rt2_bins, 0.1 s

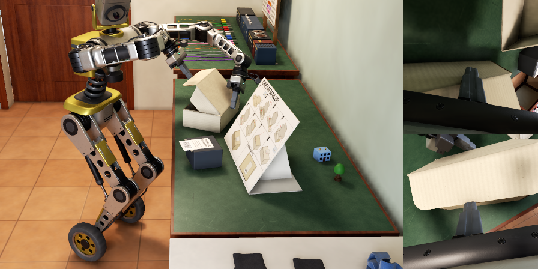R 359 118 183, 58 16 -80, 15 -99 -9, 0. L 569 132 77, 6 -57 -82, 6 -82 57, 0. Base. Camera 1283 -1724 915, -38 81 -44, 90 43 3

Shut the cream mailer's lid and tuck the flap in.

0 134 128 121 128 128 128 255 128 128 128 128 128 128 255 128 128 128
